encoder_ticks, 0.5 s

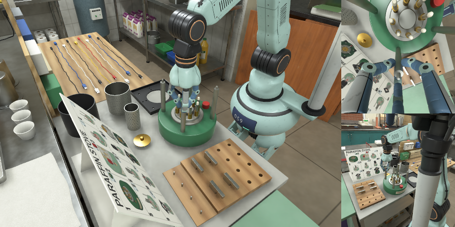R joints -4 7 98 -1 65 -114, 437 31 188, -1 0 -100, -47 88 0, 15, tips 0 -15 147, 14 8 148, -14 8 148. Torso joints 216. Base. Camera 789 478 627, -43 -64 -64, -83 56 0
2001,2132,3165,2040,2784,755,15,0,-15,147,14,8,148,-14,8,148,216,0,0,2048

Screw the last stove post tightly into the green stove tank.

2001,2131,3165,2041,2785,894,0,0,-4,141,-2,-1,138,1,-1,138,216,0,0,2048
